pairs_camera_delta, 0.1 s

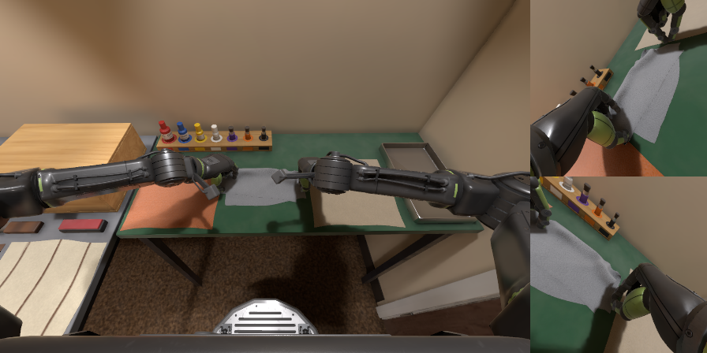R 111 26 630, 0 58 81, -4 -81 58, 0, tips 14 35 123, 18 47 124, 7 44 68, -10 42 60, -22 40 55. L -113 19 653, 9 52 85, -60 71 -37, 23, tips 14 -21 124, 15 -75 126, 6 -44 74, -10 -40 66, -22 -39 60. Base. Head 0 52. Camera 545, 0 -62 -79

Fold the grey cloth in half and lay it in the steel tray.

R: position x=+0 y=+0 z=+0 thumb thumb_x=+3 thumb_y=+19 thumb_z=-6 index index_x=+3 index_y=-18 index_z=-9 middle middle_x=+0 middle_y=+0 middle_z=-2 ring ring_x=+0 ring_y=+0 ring_z=-1 little little_x=+0 little_y=+1 little_z=-1 | L: position x=+0 y=+8 z=-5 rotation rx=+0.0 ry=+0.0 rz=-0.1 grip=+3 thumb thumb_x=+1 thumb_y=+3 thumb_z=+1 index index_x=+0 index_y=+0 index_z=-1 middle middle_x=+0 middle_y=+0 middle_z=+0 ring ring_x=+0 ring_y=+0 ring_z=+0 little little_x=+0 little_y=+0 little_z=+0 | head pan=-0.1 tilt=-0.1
